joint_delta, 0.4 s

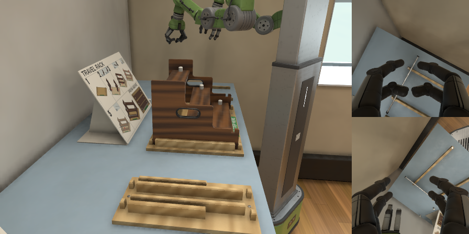R joints -15 -31 86 77 116 152 -34, 467 -94 309, 29 8 -95, -93 25 -27, 82, tips 18 -49 146, 18 49 147, -18 49 147, -18 -49 147. L joints -15 -2 79 37 141 117 -140, 603 58 260, 30 -8 -95, -42 -90 -6, 26, tips 18 21 137, 18 -21 147, -18 -11 109, -18 11 108. Torso joints 759. Base. Camera -570 1221 458, 65 -66 -38, -71 -71 0

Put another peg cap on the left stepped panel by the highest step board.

R500500500500500500500501t500499500i500500500m500500500r500499500 L509415507572452488651499t500500500i500500500m500499500r500500500 B500500500
